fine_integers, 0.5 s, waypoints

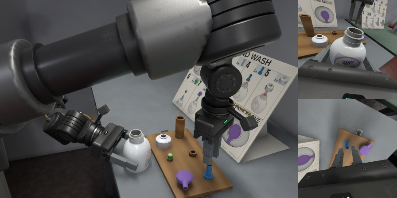R 555 -289 83, 0 0 -100, -95 -31 0, 26. L 439 -136 38, 63 -74 -26, -76 -65 0, 91. Base. Camera 145 -658 500, 48 76 -44, 85 -53 -1
55547,-28873,8318,-25427,18380,-15,2593,43875,-13551,3797,19555,-9013,15015,9131,0,0,0

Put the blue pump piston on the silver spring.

55661,-28689,4840,-25423,18381,-18,2593,43898,-13540,3691,19576,-9010,14989,8181,1,0,0
